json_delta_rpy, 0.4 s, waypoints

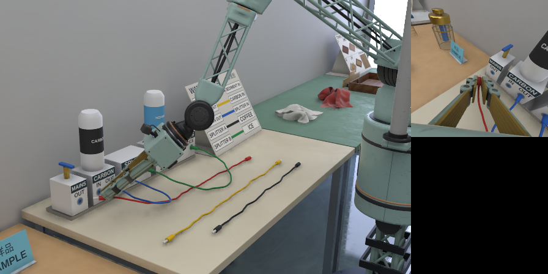R 610 862 103, 56 52 -65, 67 -74 -2, 12. Camera -370 1886 748, 51 -80 -32, -84 -55 2

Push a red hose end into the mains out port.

{"arm": {"position": {"x": 4.5, "y": 7.8, "z": -1.4}, "rotation": {"roll": -0.6, "pitch": -0.7, "yaw": -15.8}, "grip": 0.00}}
